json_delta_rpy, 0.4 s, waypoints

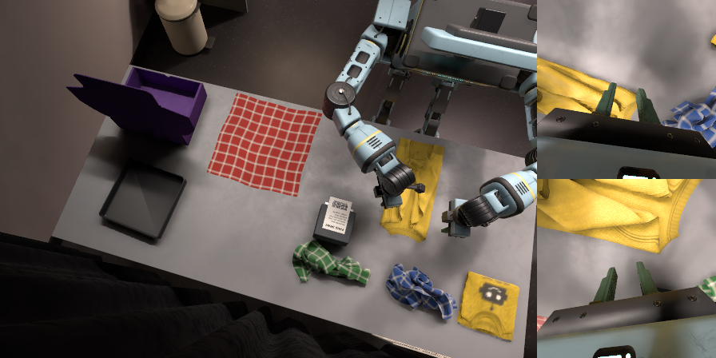R 613 -107 884, -1 3 -100, 90 43 1, 35. L 641 111 878, -1 -2 -100, 99 14 -1, 36. Base. Camera 1022 -335 2142, -28 -12 -95, -29 96 -4

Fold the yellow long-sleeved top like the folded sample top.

{"right": {"position": {"x": 43.3, "y": 38.0, "z": -33.3}, "rotation": {"roll": 3.8, "pitch": 1.8, "yaw": -24.2}}, "left": {"position": {"x": 22.4, "y": -45.3, "z": -26.0}, "rotation": {"roll": -2.3, "pitch": -0.6, "yaw": -6.8}}}
